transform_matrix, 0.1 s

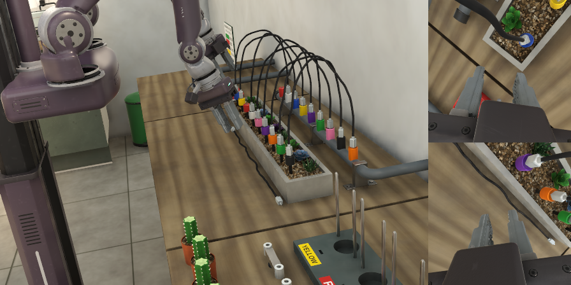R 420 -125 121, 34 -8 -94, 78 -54 33, 25. L 497 300 153, 42 -3 -91, -84 -39 -37, 42. Base. Camera 201 -1372 589, 12 92 -37, 98 -18 -12
right matrix: 0.531 0.776 0.342 0.420 0.839 -0.539 -0.079 -0.125 0.122 0.329 -0.937 0.121; gripper: 0.025
left matrix: 0.342 -0.842 0.417 0.497 -0.921 -0.389 -0.030 0.300 0.187 -0.374 -0.908 0.153; gripper: 0.042
base: 0.000 0.000 0.000

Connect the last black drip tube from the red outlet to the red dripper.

right matrix: 0.466 0.830 0.307 0.415 0.885 -0.443 -0.145 -0.152 0.016 0.339 -0.941 0.114
left matrix: 0.281 -0.882 0.378 0.470 -0.959 -0.271 0.081 0.282 0.031 -0.385 -0.922 0.147
